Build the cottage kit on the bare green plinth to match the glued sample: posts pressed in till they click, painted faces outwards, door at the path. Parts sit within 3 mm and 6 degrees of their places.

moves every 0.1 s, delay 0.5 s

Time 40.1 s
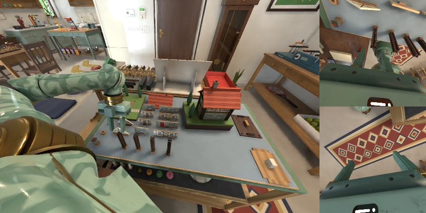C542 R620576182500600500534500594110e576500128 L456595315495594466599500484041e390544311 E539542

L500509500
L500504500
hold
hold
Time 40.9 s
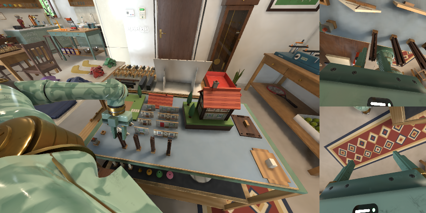C542 R620576182500600500534500594110e577500128 L456607314495594466599500484032e391544311 E539542

L500499500
L500496500
L500491499
L500485499
L500481500
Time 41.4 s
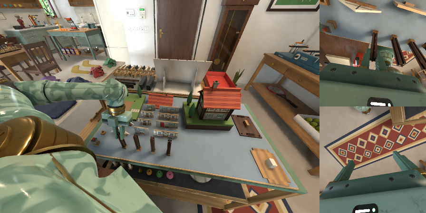C542 R620576182500600500534500594110e577500128 L456607314495594466599500484015e390544311 E539542

L500483500
L500488499e500503499
hold
L500498500
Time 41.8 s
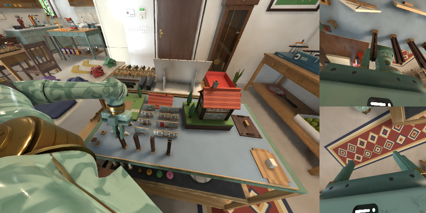C542 R620576182500600500534500594110e577500128 L456605314495594466599500484015e390544311 E539542

hold
hold
L500495501500499500500
L500490504500498500500
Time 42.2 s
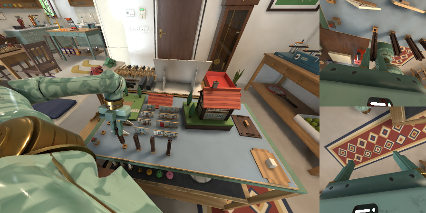C542 R620576182500600500534500594110e576500128 L456598314495594466599500484015e390545310 E539542

L499490514500493500500
L499491524500487500500
L499492536500481500500
L500492544500478500500
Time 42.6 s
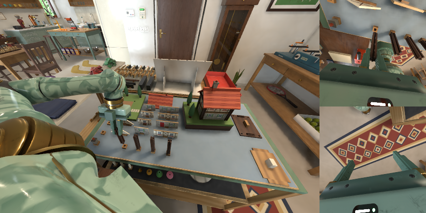C542 R620576182500600500534500594110e577500128 L456598314495594466599500484015e390545310 E539542

L500493549501475500500
L500493551501474500500
L499494552501474500500
L499496552501474500500
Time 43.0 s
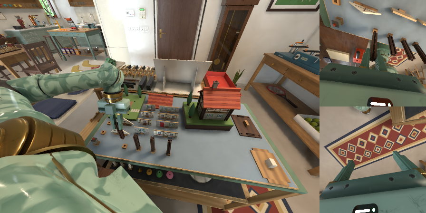C542 R620576182500600500534500594110e577500128 L456594320498594466600500495015e390544310 E539542

L500498552501473500500
L500501552501473500500
L499504552501474501500
L499506553501474501500
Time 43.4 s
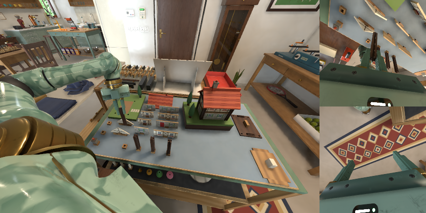C542 R620576182500600500534500594110e576500128 L455591340510594467595500530015e393542314 E539542

L499508553501474500500
L498510552502474500500e522493518
L498511551502474501500
L498510550501475501500
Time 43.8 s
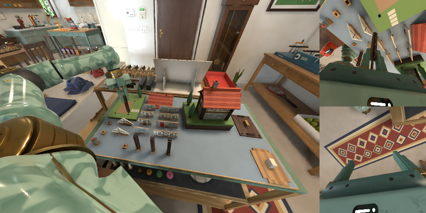C542 R620576182500600500534500594110e577500128 L455590363522594473576501565015e398539321 E539542

L499511542501479500500
L499510533502484500500
L499511519502490501500
L499511508501495501500
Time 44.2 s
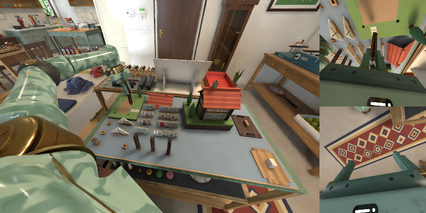C542 R620576182500600500534500594110e577500128 L455594385530594483547501588015e408537329 E539542

L499507503
hold
hold
hold
